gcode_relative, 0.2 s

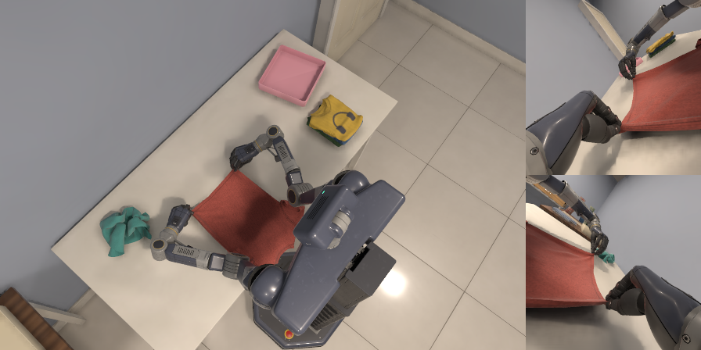R 564 -147 53, 18 51 -84, 29 79 54, 0, tips 13 38 126, 20 49 125, 3 49 126, -12 47 121, -28 49 109. L 567 137 54, 18 -51 -84, -28 79 -54, 0, tips 14 -41 124, 21 -48 125, 4 -50 126, -13 -47 122, -28 -49 109. Base. Camera -15 397 1747, 25 -32 -91, -76 -65 2

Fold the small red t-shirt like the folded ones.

T1 G91 G1 X24.8 Y0.0 Z-8.8 A-1.3 B0.8 C-0.2 S0.0
T2 G91 G1 X25.2 Y-0.4 Z-8.5 A1.1 B0.5 C0.3 S0.3
